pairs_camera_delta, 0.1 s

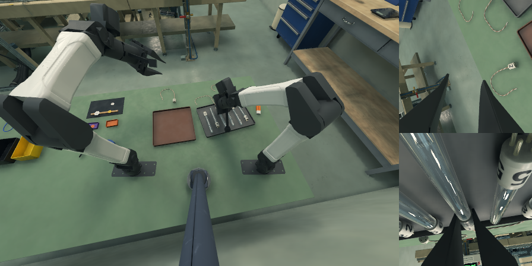R 114 -118 759, -18 -12 98, -95 27 -14, 17. L -154 -264 537, 51 -16 85, -43 80 41, 42. Camera 627, 0 -48 -88

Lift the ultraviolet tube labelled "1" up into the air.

R: position x=+2 y=+1 z=-4 rotation rx=-1.0 ry=+0.5 rz=-0.3 grip=-10 | L: position x=+3 y=+1 z=+0 rotation rx=+0.1 ry=+0.2 rz=+0.5
